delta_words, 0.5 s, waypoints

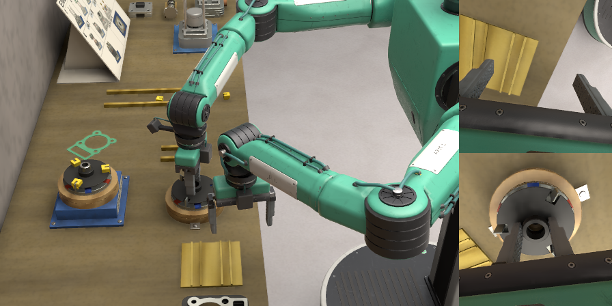R -95 1019 1241, 0 100 0, 22 0 98, 36. L 15 998 1082, 0 100 0, 98 0 18, 110. Camera 1082, -1 60 80, 100 1 0

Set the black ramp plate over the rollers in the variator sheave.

R right 1 up 12 close 4 L right 0
